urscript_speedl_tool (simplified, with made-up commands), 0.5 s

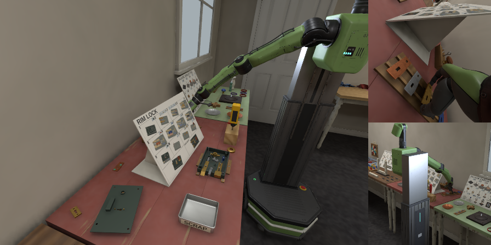R 17 518 1064, -32 90 28, -66 0 -75, 35, tips 16 13 124, 16 82 125, 7 44 68, -10 40 60. Base. Camera 550, 2 45 89, 100 -3 0

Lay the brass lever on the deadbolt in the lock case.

speedl(in_tool([-0.012, -0.001, -0.026, 0.05, 0.04, -0.02]), a=5)
rq_move(201)
set_thumb([0.000, 0.000, 0.000])
set_index([0.000, 0.000, 0.000])
set_middle([0.000, 0.002, -0.007])
set_ring([0.000, 0.002, -0.004])
set_base([0.000, 0.000, 0.000])
